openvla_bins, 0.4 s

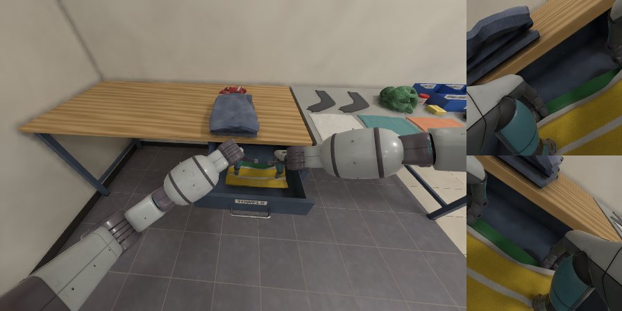R 226 77 807, 0 69 73, 8 -73 68, 45, tips 22 24 153, 30 90 154, 6 89 154. L 20 62 826, 0 69 72, -8 72 -69, 46, tips 22 -24 153, 30 -91 154, 6 -90 154. Base. Head 5 45. Camera 1328, 0 -71 -71

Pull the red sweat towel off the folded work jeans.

129 124 131 132 128 128 98 128 128 128 128 128 128 128 128 128 129 125 131 131 128 128 97 128 128 128 128 128 128 128 128 128 128 128 128 128 128
